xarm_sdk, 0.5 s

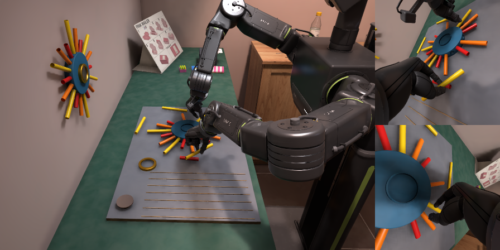R 454 -140 56, -40 -9 -91, 65 -72 -22, 7, tips 13 25 105, 13 54 106, 5 36 59, -8 35 53, -18 34 47. L 456 85 66, -2 3 -100, -68 73 3, 0, tips 12 -29 105, 13 -47 105, 6 -37 56, -8 -35 50, -18 -34 45. Base. Camera 480 808 635, 2 -84 -55, -100 -2 0
right.set_servo_cartesian([454.4, -140.5, 56.3, -166.5, 20.2, 46.9])
right.set_gripper_position(78)
right.move_thumb(12.6, 25.1, 105.0)
right.move_index(13.0, 53.9, 105.7)
right.move_middle(5.2, 36.4, 59.4)
right.move_ring(-8.2, 35.1, 53.1)
right.move_little(-18.3, 33.6, 46.9)
left.set_servo_cartesian([456.1, 84.9, 66.4, 178.2, 0.4, -137.2])
left.set_gripper_position(5)
left.move_thumb(12.5, -29.2, 104.5)
left.move_index(13.5, -47.0, 105.4)
left.move_middle(5.6, -37.4, 55.7)
left.move_ring(-8.2, -34.6, 49.6)
left.move_little(-18.2, -34.2, 45.4)
base.move(0.0, 0.0, 0.0)

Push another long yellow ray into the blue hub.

right.set_servo_cartesian([611.6, -130.3, 68.4, -175.5, 20.0, 70.0])
right.set_gripper_position(104)
right.move_thumb(12.3, 23.1, 105.0)
right.move_index(12.9, 55.1, 105.7)
right.move_middle(5.2, 36.4, 62.2)
right.move_ring(-8.2, 34.1, 54.9)
right.move_little(-18.4, 33.6, 48.5)
left.set_servo_cartesian([442.4, 47.8, 65.1, 179.6, 0.0, -84.0])
left.set_gripper_position(0)
left.move_thumb(13.5, -36.2, 102.5)
left.move_index(14.2, -41.8, 103.5)
left.move_middle(5.6, -36.8, 56.2)
left.move_ring(-8.3, -34.2, 50.0)
left.move_little(-17.9, -34.2, 45.4)
base.move(-0.1, 0.1, 0.0)
